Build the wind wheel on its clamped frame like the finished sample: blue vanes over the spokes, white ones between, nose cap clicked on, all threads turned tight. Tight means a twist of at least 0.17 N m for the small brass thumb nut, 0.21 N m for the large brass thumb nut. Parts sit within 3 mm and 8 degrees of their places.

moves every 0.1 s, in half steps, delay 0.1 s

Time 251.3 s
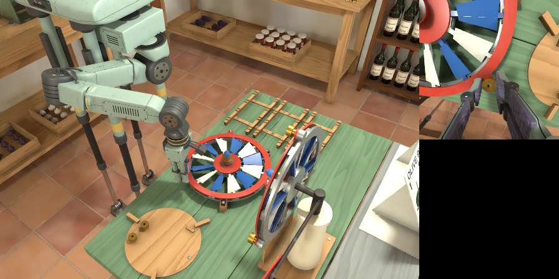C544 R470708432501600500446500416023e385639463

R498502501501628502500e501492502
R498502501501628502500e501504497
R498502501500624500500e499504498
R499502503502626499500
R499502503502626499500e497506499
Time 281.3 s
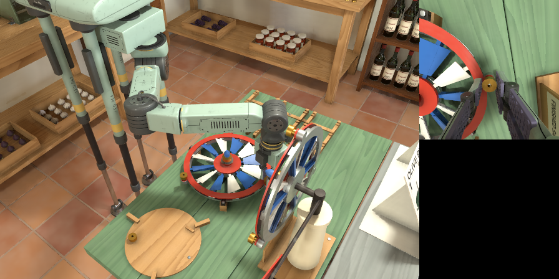C544 R536708424500600500544500410023e447651440

R500500500500626500500
R500500500500626500500
R500500500500628500500
R500500500500628500500e499490503
R500500500500626500500
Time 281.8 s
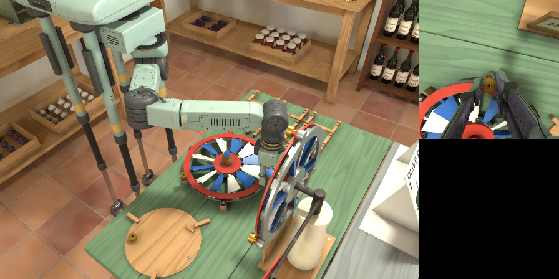C544 R536708424500600500438500421023e447647440

R498500501502626499500
R498500501500628500500
R498502501500628500500
R498502501500628500500
R498502501500624500500
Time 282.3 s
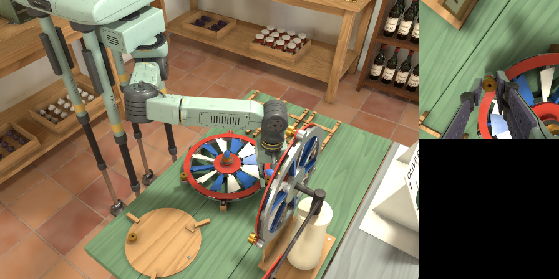C544 R536708424500600500402500520023e447642442

R499502503500616500500
R499502503502600499500
R499502503502570499500
R499502503500542500510
R501502502500520500508
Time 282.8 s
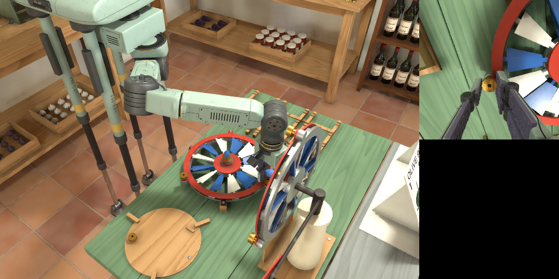C544 R536708424500600500443500582024e448638443

hold
hold
R500498500500494500500
R500498500500464500500
R500500500500430500500
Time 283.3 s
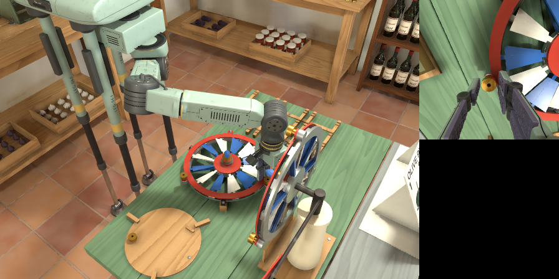C544 R536708424500600500442500582031e448638443

R500502500500404500500
R500500500500386500500
R500500500498380501500
R500500500498380501500
R500500500500378500500
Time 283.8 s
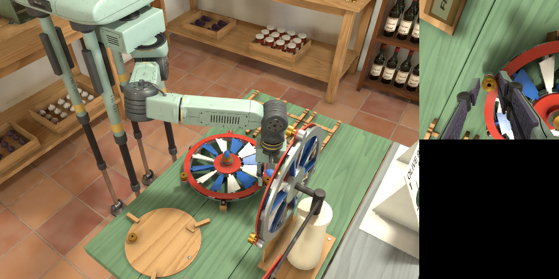C544 R536708424500600500400500493031e447643441

R500500500500380500500
R499500498500380500500
R500500500500378500500
R500500500500378500500
R500500500498382501500
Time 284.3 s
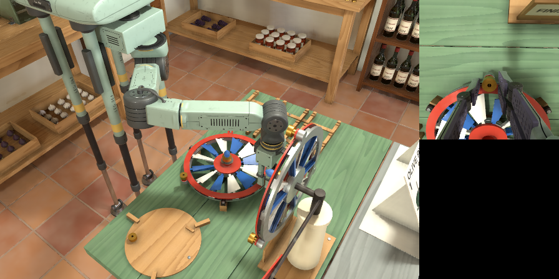C544 R536708424500600500459500409031e447648440

R500500500498380501500
R500502500500378500500
R500500500500378500500
R500500500500380500500
R500500500498378501500
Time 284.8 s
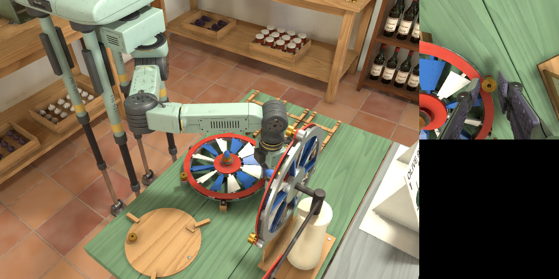C544 R536708424500600500559500420031e447652439

R500500500498378501500
R500500500500380500500
R500500500501380502500
R500502500501378502500
R500500500500380500500
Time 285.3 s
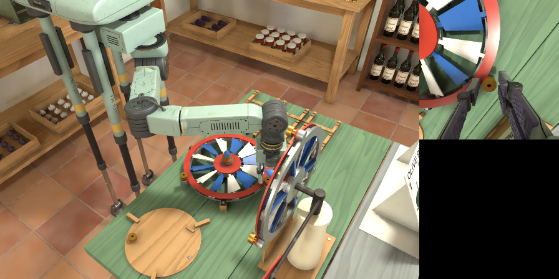C544 R536708424500600500600500503031e447654439

R500500500500378500500
R500500500498382501500
R501500502498402501500
R500500500500430500482
R500500500500462500500
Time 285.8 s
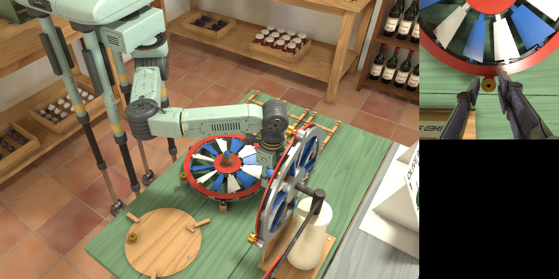C544 R536708424500600500555500584031e447656439

hold
hold
hold
hold
hold
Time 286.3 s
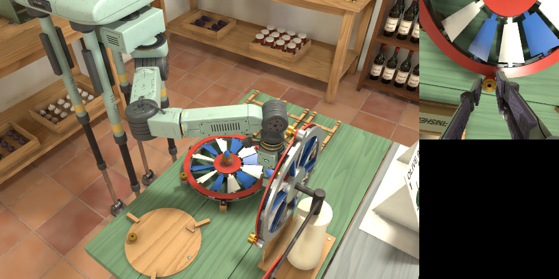C544 R536708424500600500545500589023e447656439

hold
R501500502500536500500
R501500502500572500500
R501500502500604500500e500500500
R501500502502620499500
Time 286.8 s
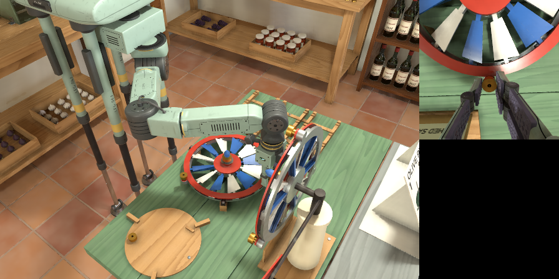C544 R536708424500600500571500571023e447656439

R501500502502624499500
R501500502500626500500
R501500502499626498500
R500500500499626498500
R500500500502626499500
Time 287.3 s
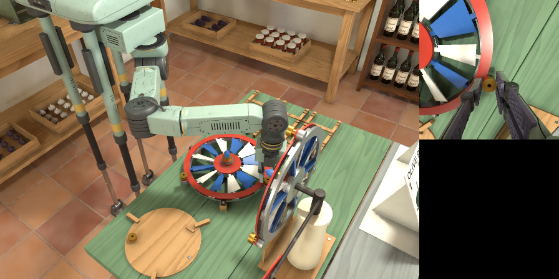C544 R536708424500600500591500458023e447654439

R500500500502626499500
R500500500500628500500
R500500500500630500500
R500500500500626500500
R500500500500626500500
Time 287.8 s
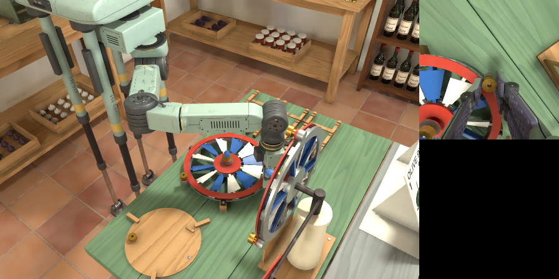C544 R536708424500600500513500401023e447651440

R500500500500628500500
R500500500500628500500
R500500500500626500500
R500500500500626500500
R498500501500626500500
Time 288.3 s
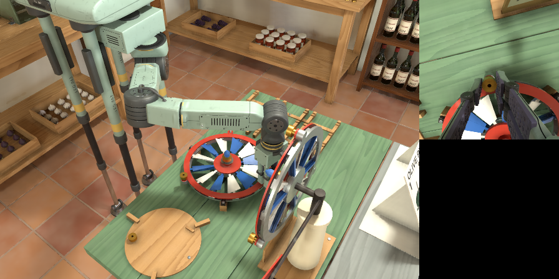C544 R536708424500600500410500456023e447645441

R498500501500624500500
R498500501500626500500e496486505
R498500501499626498500
R499500503499614498500
R499500503502596499500
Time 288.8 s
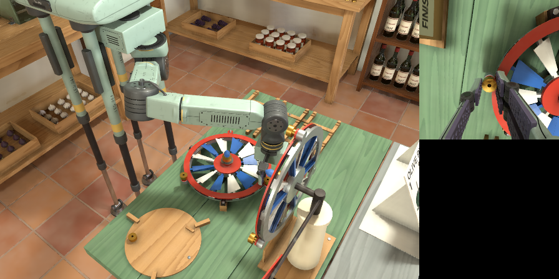C544 R536708424500600499419500558023e448641442

R501500502502570499500
R499500503500544500510
R501500502500520500508
hold
R500500500
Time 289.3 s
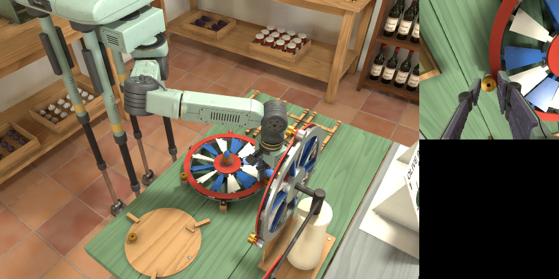C544 R536708424500600500445500584031e448638443

R500500500500494500500
R500500500500466500500
R500500500500430500500
R499500498500402500500
R499500498500386500500
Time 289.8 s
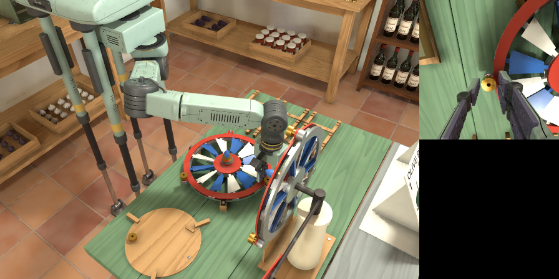C544 R536708424500600500415500553031e447641442

R500500500500382500500
R500500500498382501500
R500502500498380501500
R500502500498378501500
R500500500500380500500
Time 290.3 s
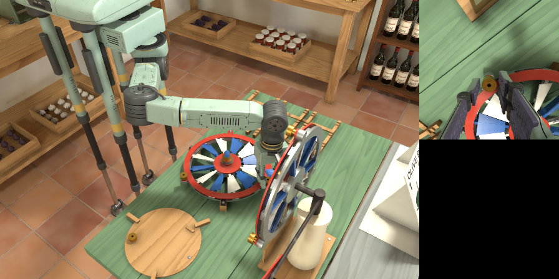C544 R536708424500600500408500461031e447645441

R500500500500380500500
R499500498500380500500
R500500500500380500500
R500500500500378500500
R500500500498382501500
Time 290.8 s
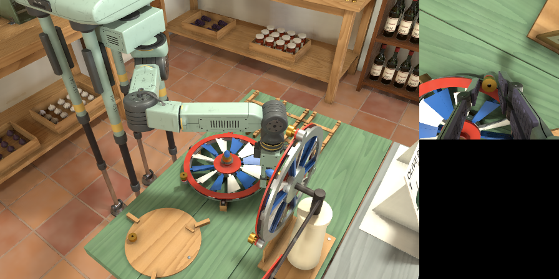C544 R536708424500600500499500400031e447650440

R500500500498378501500
R501500502500380500500
R500500500500380500500
R500500500500378500500
R500500500498378501500
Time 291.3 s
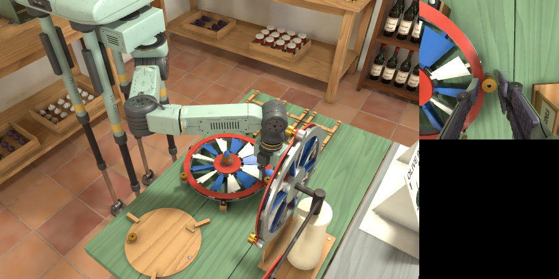C544 R536708424501600500582500442031e447653439

R500500500498378501500
R500500500498380501500
R500500500500382500500
R500500500501378502500
R500500500500384500500
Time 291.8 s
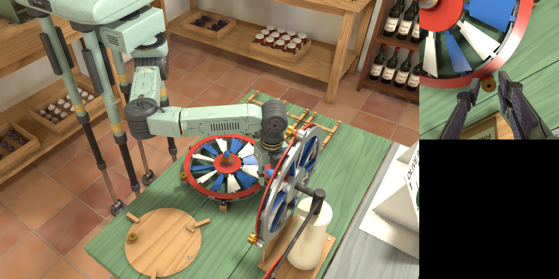C544 R536708424501600500590499544031e447655439

R500500500498404501500
R500500500498430501482
R500500500500462500500
R500502500500486500500
hold
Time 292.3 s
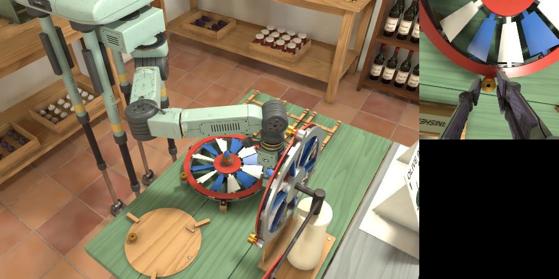C544 R536708424500600500545500589024e447656439

hold
hold
hold
hold
R501500502500536500500
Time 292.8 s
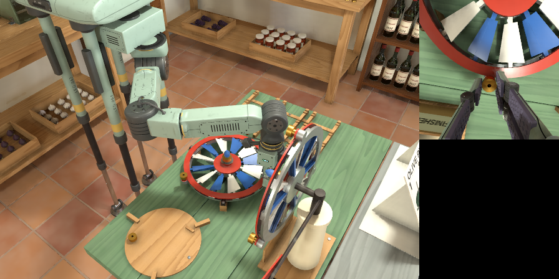C544 R536708424500600500545500589023e447656439

R501500502500572500500e500502500
R501500502502604499500
R501500502502616499500
R501500502502626499500
R500500500502628499500
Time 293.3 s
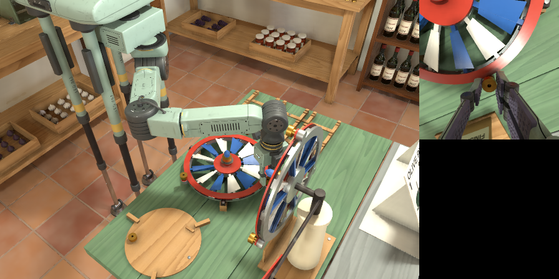C544 R536708424500600500597500524023e447655439

R500500500502628499500
R500500500500628500500
R500500500500624500500
R500500500499628498500
R500500500499628498500
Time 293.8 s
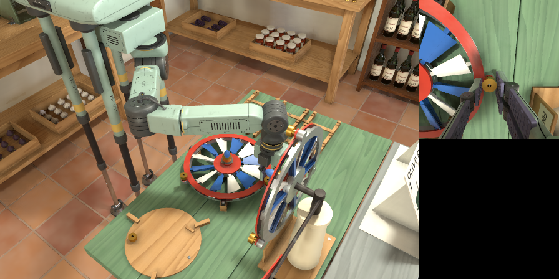C544 R536708424500600500564500423023e447652439

R500500500500628500500
R500500500500626500500
R500500500500628500500
R500500500500626500500
R500500500500628500500e499490503
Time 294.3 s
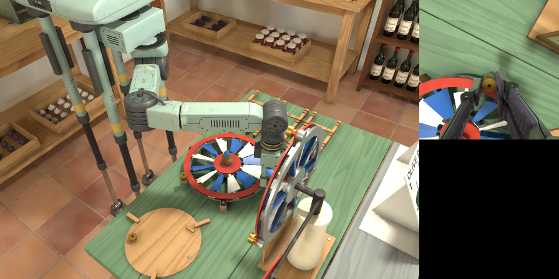C544 R536708424500600500457500410023e447648440

R500500500500626500500
R500500500500626500500
R500500500502628499500
R498502501502628499500
R498502501500628500500
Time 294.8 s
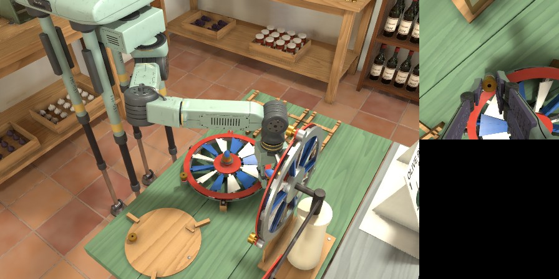C544 R536708424500600500400500498023e447644441

R498502501500624500500
R499502503500616500500
R499502503500598500500
R501502502500568500500
R501502502500542500510
